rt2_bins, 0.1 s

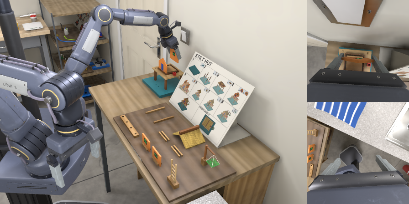R 290 -402 303, 0 0 -100, -50 -87 0, 110. L 541 584 199, 35 21 -92, 52 -86 0, 87. Base. Camera 511 -907 827, -5 84 -54, 100 6 0

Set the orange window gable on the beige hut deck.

0 128 128 128 128 128 128 0 128 131 119 128 128 128 75 128 128 128
